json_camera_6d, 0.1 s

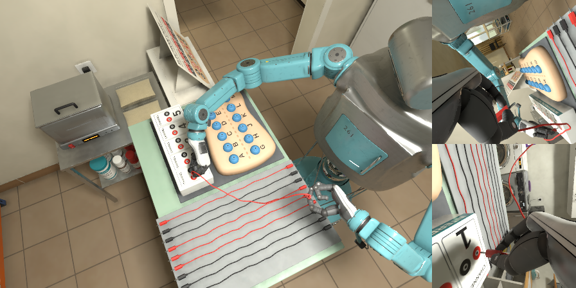R -86 104 962, -45 69 57, 55 72 -43, 0, tips 19 39 123, 19 60 125, 6 45 62. L 275 160 794, -90 1 43, -19 89 -42, 1, tips 19 -34 107, 19 -55 107, 6 -45 63. Base. Camera 1896, -3 -45 -89
{"right": {"position": [-0.086, 0.104, 0.962], "rotation": [0.703, -0.121, 0.700, 0.550, 0.718, -0.427], "gripper": 0.000, "thumb": [0.019, 0.039, 0.123], "index": [0.019, 0.060, 0.125], "middle": [0.006, 0.045, 0.062]}, "left": {"position": [0.275, 0.160, 0.794], "rotation": [0.388, 0.465, 0.795, -0.194, 0.885, -0.423], "gripper": 0.001, "thumb": [0.019, -0.034, 0.107], "index": [0.019, -0.055, 0.107], "middle": [0.006, -0.045, 0.063]}, "base": [0.000, 0.000, 0.000]}

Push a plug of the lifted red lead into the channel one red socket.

{"right": {"position": [-0.085, 0.105, 0.963], "rotation": [0.703, -0.121, 0.701, 0.549, 0.719, -0.427], "gripper": 0.000, "thumb": [0.018, 0.059, 0.115], "index": [0.019, 0.040, 0.117], "middle": [0.006, 0.045, 0.063]}, "left": {"position": [0.275, 0.160, 0.796], "rotation": [0.389, 0.466, 0.795, -0.194, 0.885, -0.423], "gripper": 0.000, "thumb": [0.020, -0.045, 0.101], "index": [0.022, -0.044, 0.099], "middle": [0.006, -0.045, 0.063]}, "base": [0.000, 0.000, 0.000]}
